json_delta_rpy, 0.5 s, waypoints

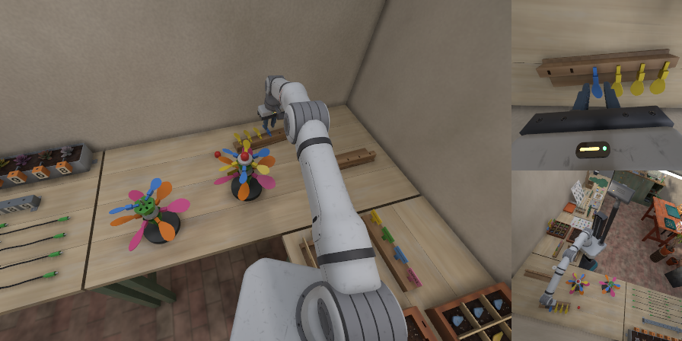R 784 261 89, 9 8 -99, -57 82 1, 26. Base. Head 11 53. Camera -4 165 801, 59 12 -80, 20 -98 0

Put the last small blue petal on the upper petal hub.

{"arm": {"position": {"x": 1.2, "y": -1.3, "z": -38.5}, "rotation": {"roll": 0.0, "pitch": 0.0, "yaw": -0.8}}, "base": {"forward": 0.2, "left": 0.0, "turn_left": 0.0}}
